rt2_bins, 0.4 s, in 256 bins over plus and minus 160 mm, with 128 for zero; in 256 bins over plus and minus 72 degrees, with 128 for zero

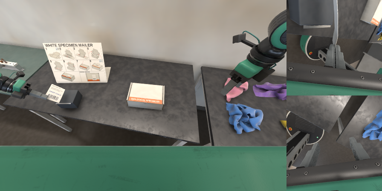R 388 -333 1174, -2 0 -100, 50 -87 -1, 70. L 473 559 982, 0 -70 -71, 1 -71 70, 0. Base. Head 0 55. Camera 126 1 1497, 57 0 -82, 0 -100 0

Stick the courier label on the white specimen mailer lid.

0 155 158 97 134 131 118 186 132 76 128 128 128 128 255 128 128 128 128 128
